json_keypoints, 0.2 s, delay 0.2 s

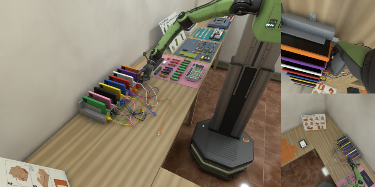R 311 -668 92, 94 -33 -11, -6 13 -99, 0, tips 16 39 104, 18 59 107, 6 45 63, -10 44 56. Base. Camera 1198 -169 789, -69 -37 -63, -46 89 -2
{"arm": {"points": [199.1, -628.1, 104.7, 312.1, -669.5, 101.8, 310.8, -666.8, 82.0], "thumb": [15.6, 38.8, 104.4], "index": [18.4, 58.6, 106.6], "middle": [6.2, 44.9, 62.5], "ring": [-9.9, 43.6, 55.6]}, "base": [0.0, 0.0, 0.000]}

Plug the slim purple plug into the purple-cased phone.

{"arm": {"points": [198.0, -626.1, 106.5, 311.5, -666.4, 103.2, 309.6, -663.1, 80.2], "thumb": [15.4, 34.4, 106.0], "index": [18.2, 62.1, 106.8], "middle": [6.2, 44.5, 62.7], "ring": [-9.9, 43.7, 55.7]}}
